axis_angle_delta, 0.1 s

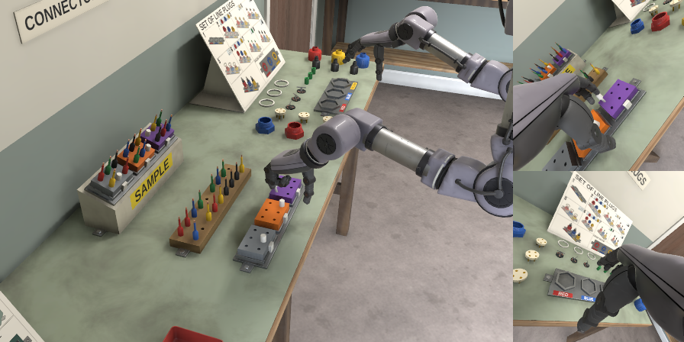R 516 -232 142, 23 0 -97, 97 -10 23, 96, tips 15 -12 123, 26 105 124, 5 106 125, -16 106 122, -40 102 103. L 423 327 62, 5 0 -100, -99 9 -5, 81, tips 15 -2 124, 26 -104 123, 5 -92 125, -11 -40 66, -27 -37 60. Base. Camera -78 1185 786, 47 -68 -56, -82 -57 0

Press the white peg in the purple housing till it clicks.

right position: -0.2 0.0 -0.1; rotation: -0.39 0.92 -0.04 0.1
left position: -1.4 0.1 -2.2; rotation: 0.17 0.98 0.07 2.5; gripper: 6.6; thumb: 0.0 0.0 0.0; index: -0.2 1.8 0.3; middle: 0.0 0.0 0.0; ring: 0.0 0.0 0.0; little: 0.0 0.0 -0.1
base: 0.0 0.0 0.0
